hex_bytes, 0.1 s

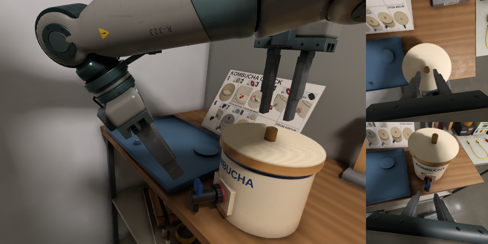R -8 212 344, 53 83 16, 30 0 -95, 45. L 200 113 409, 0 100 0, 61 0 -79, 42. Base. Camera 355, 2 35 94, 100 -6 0

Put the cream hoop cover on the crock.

8098057F7800800800A5F8027F67A2800800800AB6800800800
